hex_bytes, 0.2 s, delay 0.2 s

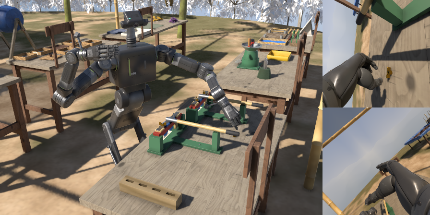R -240 361 1530, 96 1 29, 28 -28 -92, 96, tips 15 -12 123, 21 106 124, 4 106 125, -13 107 122, -28 104 102. L 420 877 1654, 44 89 11, -23 0 97, 18, tips 15 -24 124, 15 -69 126, 7 -44 75, -10 -40 66, -21 -39 60. Base. Camera 945, -1 41 91, 100 2 0

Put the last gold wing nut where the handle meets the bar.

80080080080080080000080080080080080080080080080080080080080080080080E7F6815800800800D0F800800800800800800800800800800800800800800800800800800
